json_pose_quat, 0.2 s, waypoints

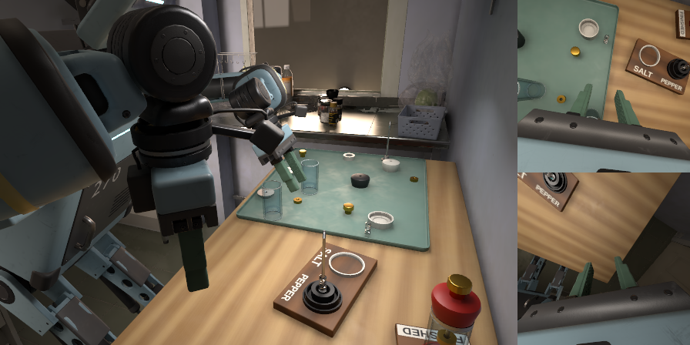R 438 -351 1042, 0 0 -100, 49 -87 0, 39. L 496 77 935, 49 -12 -86, -23 -97 0, 42. Base. Camera 579 -619 1272, -22 89 -41, 98 21 -5
{"right": {"position": [0.438, -0.351, 1.042], "rotation": [0.001, 0.967, 0.254, 0.000], "gripper": 0.039}, "left": {"position": [0.496, 0.077, 0.935], "rotation": [0.030, 0.959, -0.110, 0.260], "gripper": 0.042}, "base": [0.000, 0.000, 0.000]}

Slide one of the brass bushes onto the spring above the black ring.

{"right": {"position": [0.438, -0.351, 1.041], "rotation": [0.001, 0.967, 0.254, -0.001]}, "left": {"position": [0.491, 0.134, 0.920], "rotation": [0.028, 0.961, -0.097, 0.256]}}
